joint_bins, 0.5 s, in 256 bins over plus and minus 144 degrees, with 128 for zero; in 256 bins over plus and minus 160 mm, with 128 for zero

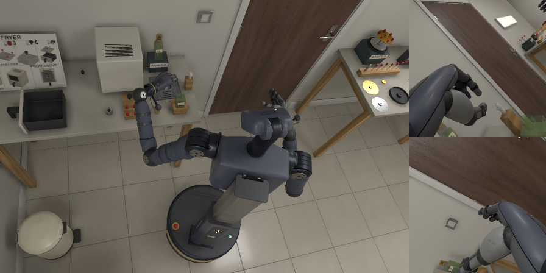R joints 0 22 -11 144 20 -44 107, 465 -95 1172, 44 89 10, 90 -43 -11, 96, tips 15 -12 123, 21 106 124, 4 106 125, -13 107 122, -28 104 102. L joints -2 33 42 109 101 -72 -55, 469 398 1098, 63 -40 -67, -48 48 -74, 7, tips 16 -31 123, 16 -61 123, 6 -44 73, -10 -40 65, -21 -39 59. Torso joints 751. Base. Camera -513 317 2351, 49 -9 -87, 15 -97 18

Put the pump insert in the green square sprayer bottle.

128 128 128 128 128 128 128 255 128 128 128 128 128 128 128 128 128 128 128 128 128 128 128 140 138 107 123 115 129 130 51 128 128 128 128 128 128 128 128 128 128 128 128 128 128 128 128 128 128 128
